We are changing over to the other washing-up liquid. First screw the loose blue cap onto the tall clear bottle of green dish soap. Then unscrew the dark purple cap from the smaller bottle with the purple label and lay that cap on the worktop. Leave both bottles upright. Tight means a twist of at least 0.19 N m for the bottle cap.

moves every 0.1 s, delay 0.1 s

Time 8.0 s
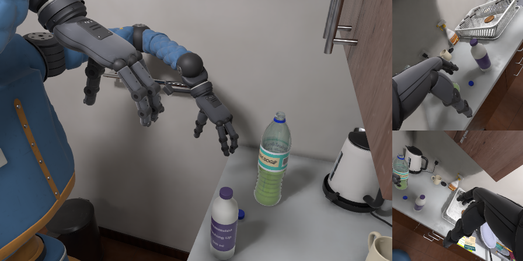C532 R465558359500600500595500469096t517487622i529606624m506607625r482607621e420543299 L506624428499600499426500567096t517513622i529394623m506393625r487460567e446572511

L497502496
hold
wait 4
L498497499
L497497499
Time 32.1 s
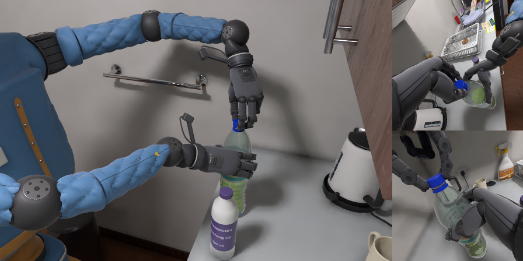C532 R523630421542552574587500451075t516500624i527590625m506592625r483591621e425597344 L523602421501600500474500597022t521474623i525434625m506437624r486458557e460558492

Lt495474491
hold
hold
hold
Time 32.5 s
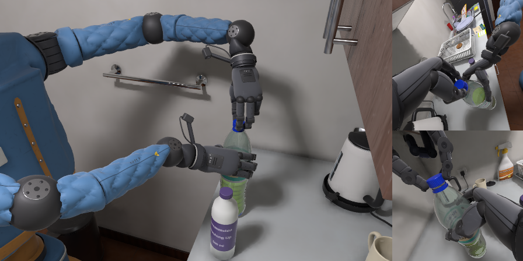C532 R523630421543551574587500450075t516500624i527590625m506592625r483591621e425597344 L523602421501600500484500599022t521474623i525434625m506437624r486457557e461559491

Lt494474491m500511496
L498497500
hold
hold
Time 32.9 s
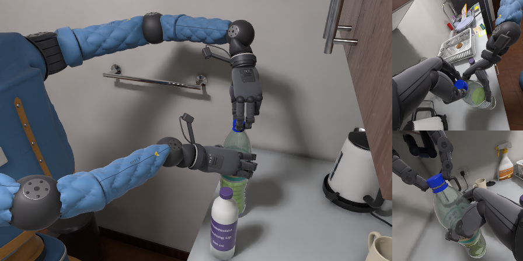C532 R523630421543551574587500450075t516500624i527590625m506592625r483591621e425597344 L523602421501600500484500599022t520474623i525433625m506437625r486457557e461559491

Rt501524501i500486501r499495500
Rt500511501i500493500m500496500r500498500
Rt500499500i500499500m500500501r500501500 Lt495475491
Ri500501500m500501500
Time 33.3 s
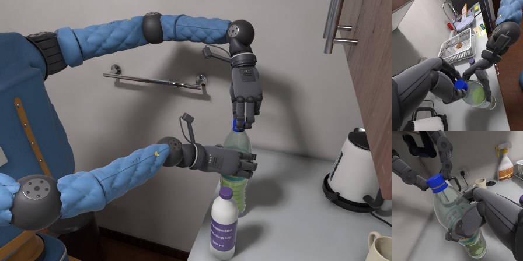C532 R523630421543551574587500450075t516499624i528590625m506592625r483591621e425597344 L523602421501600500483500599022t519474623i525433625m506437625r486457557e461559491

Rt500499500i500501500m500502500r500502500
Ri500501500r500502500
Rt500499501i500502501m500502500r500503500
Rt500493499i501508501m500510500r499508500
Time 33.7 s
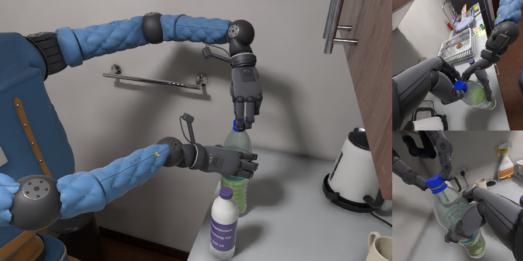C532 R523630421542551575587500451082t517496623i528593624m506595625r483593621e425597343 L523602421501600500484500599022t513474623i525434624m506436625r486457557e461559491

Rt500490497i501510499m500515499r499510500 Lt504475492m500513494
Rt500492497i501507498m500509499
Rt500496499i501507497r499506500
Rt501500500i500504498m500499500 Lt506474492
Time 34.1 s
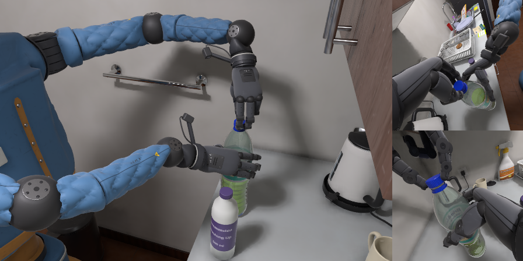C532 R523630421542551575587500451096t516487621i529604624m506608624r482603621e425597343 L523602421501600500484500599022t512474623i525435624m506436625r486457557e461559491

Ri500501500
Ri500498502
hold
hold
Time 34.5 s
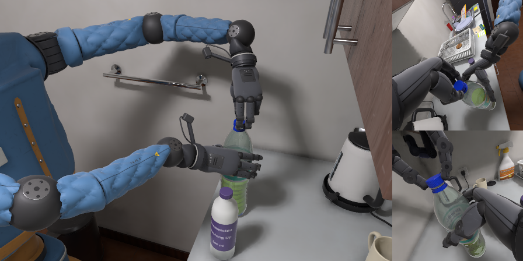C532 R523630421542551575587500451096t517487621i529608623m506607624r482607621e425597343 L523602421501600500484500599022t513474623i525435624m506436625r486457557e461559490

Lt506474492
hold
hold
Lt506473492
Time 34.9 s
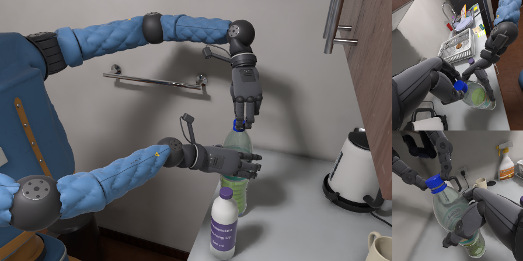C532 R523630421542551575587500451096t517487621i529605624m506607624r482607621e425597343 L523602421501600500484500599023t514475623i525435624m506436625r486457557e461559490

hold
hold
Ri500502499
hold
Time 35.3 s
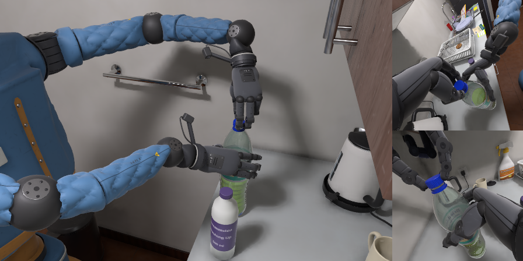C532 R523630421542551575587500451096t517487621i529605624m506607624r482607621e425597343 L523602421501600500484500599023t515475623i525435624m506437625r486457557e461559490

hold
hold
Ri500503499
Lt506473491m500511495
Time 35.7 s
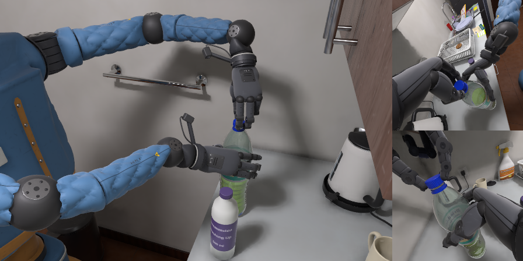C532 R523630421542551575587500451096t517487621i529605624m506607624r482607621e425597343 L523602421501600500484500599023t515475623i525435624m506437624r486457557e461559490

hold
hold
Ri500499500
hold
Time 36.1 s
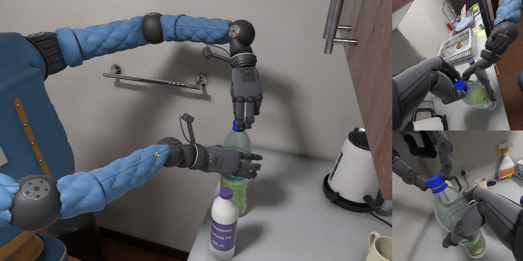C532 R523630421542551575587500451096t517487621i529608623m506607624r482607621e425597343 L523602421501600500484500599023t517475623i525434624m506437624r486457557e461559490

hold
hold
hold
hold
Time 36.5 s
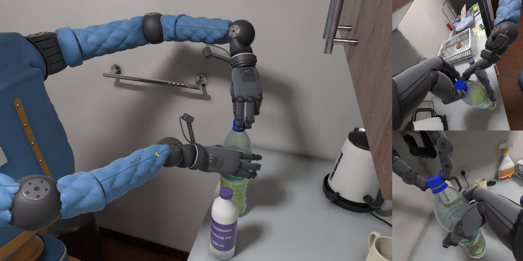C532 R523630421542551575587500451096t517487621i529606623m506607624r482607621e425597343 L523602421501600500484500599023t517475623i525434624m506437624r486457557e461559490

hold
R497496497 L498497499
R495493494 L498496499
R492487488 L500494500500499500500
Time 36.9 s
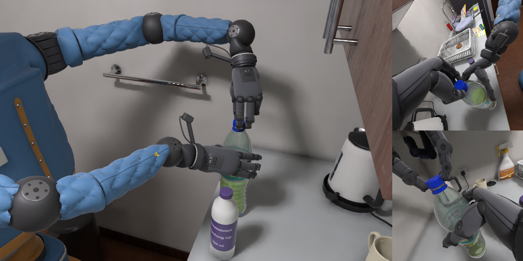C532 R523629421542551575587500451096t517487621i529606623m506607624r482607621e426597343 L523602421501600500484500599023t517475623i525434624m506437624r486457557e461559490

R489482482 L502493501500498500500
R486478477 L507492502500496500500
R484475475e503492464 L512492504500494500500
R485475475e503487465 L517492507500493499500e505495490
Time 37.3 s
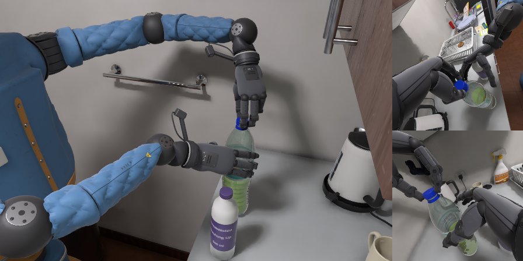C532 R518622412542551575587500451096t517487621i529606623m506607624r482607621e426597331 L526601422500600500480500598023t518475623i525434625m506437624r486457557e461559490

R486478477e501487470 L522490509500491499500
R488482482 L527490511500488499500
R491487488 L530495512500487500500
R495493493 L529499512500488500500
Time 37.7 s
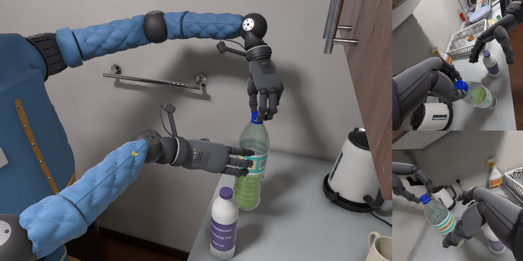C532 R513613403542551575587500451096t517487621i529606623m506607624r482607621e426592317 L538599427500600500465500594023t518475623i525434625m506437624r486457557e463557485

L526499511500489499500t502473491i499515495m500511496
R498498499 L521499509501490499500
L515499506501493499500
L509499503500495499500
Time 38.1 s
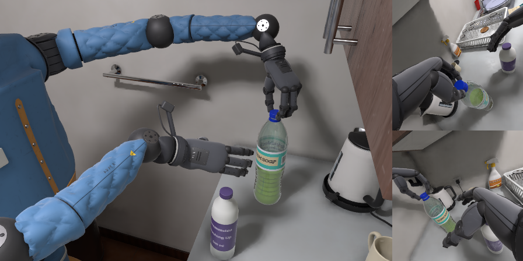C532 R513612403542551575587500451096t517487621i529606623m506607624r482607621e426592315 L550600432500600500451500587023t517474623i525434625m506437625r486457557e467558476

L504499502500497499500
L500499501
hold
hold
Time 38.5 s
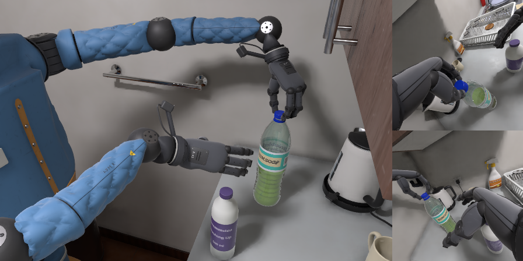C532 R513612403542551575587500451096t517487621i529606623m506607624r482607621e426592315 L553601433500600500447500585023t517474623i525434625m506437625r486457557e468559473

L497497499
hold
hold
hold
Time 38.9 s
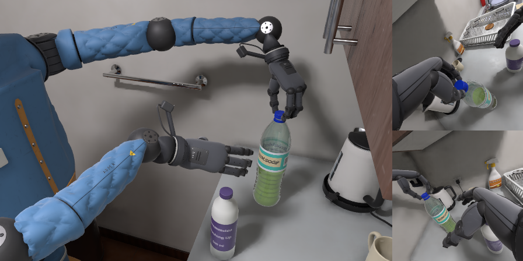C532 R513612403542551575587500451096t517487621i529606623m506607624r482607621e426592315 L553601433501600500448500585023t517474623i525434625m506437625r486457557e468559473

hold
hold
hold
hold
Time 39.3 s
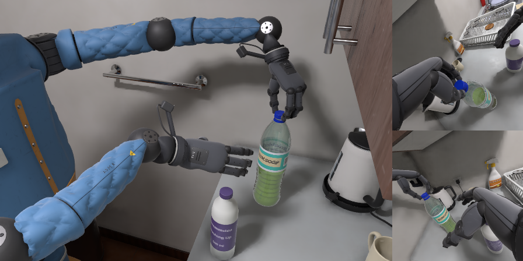C532 R513612403542551575587500451096t517487621i529606623m506607624r482607621e426592315 L553602433501600500448500585023t517474623i525434625m506437625r486457557e468559473

hold
hold
hold
hold
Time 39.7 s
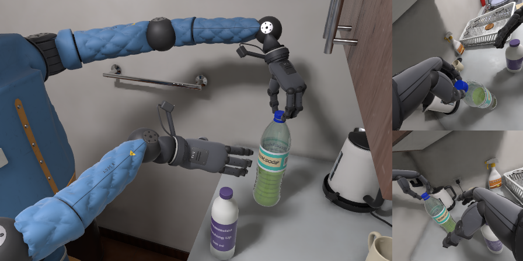C532 R513612403542551575587500451096t517487621i529606623m506607624r482607621e426592315 L553602433501600500448500585023t517474623i525434625m506437625r486457557e468559473

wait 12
Lt502474491
hold
hold
hold
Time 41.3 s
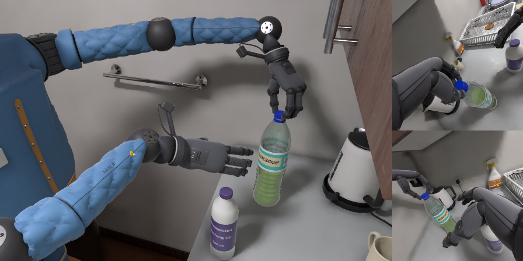C532 R513612403542551575587500451096t517487621i529606623m506607624r482607621e426592315 L553602433501600500448500585023t517474623i525434625m506437625r486457557e468559473

hold
hold
hold
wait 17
L497499499t502479494i499513496m500509496
